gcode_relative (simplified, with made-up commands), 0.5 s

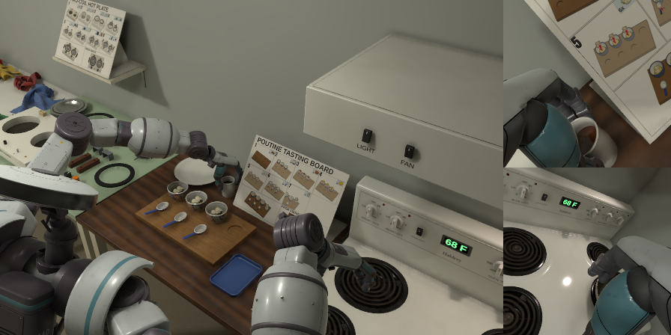R 341 -639 327, -1 0 -100, 63 -78 0, 119, tips 21 -14 152, 30 130 154, 6 130 155. L 923 -39 57, 1 0 -100, -87 50 -1, 49, tips 22 -22 153, 33 -90 154, 9 -92 155. Camera -456 -780 1248, 74 34 -58, 41 -91 -1

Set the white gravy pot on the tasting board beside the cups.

T2 G91 G1 X0.1 Y0.8 Z7.4 A-0.1 B0.5 C0.0 S33.5
